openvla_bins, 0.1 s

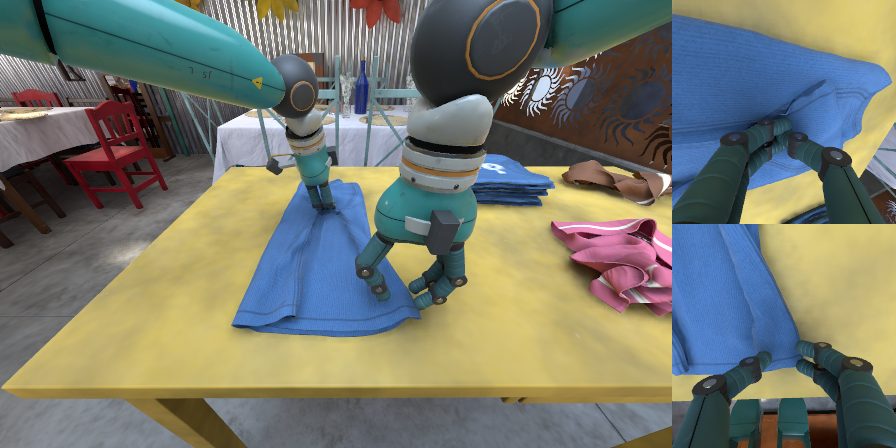R 80 81 273, -2 82 57, 100 1 1, 26, tips 0 -22 145, 12 21 146, -12 21 146. L -20 -49 486, 17 55 82, -2 -82 57, 0, tips 0 0 143, 12 0 144, -12 -1 145. Base. Head 0 35. Camera 1057, 0 -82 -57

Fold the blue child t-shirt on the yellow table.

128 131 130 128 128 128 51 128 128 128 128 128 128 128 128 128 128 128 128 128 128 128 0 128 128 128 128 128 128 128 128 128 128 128 128 128 128
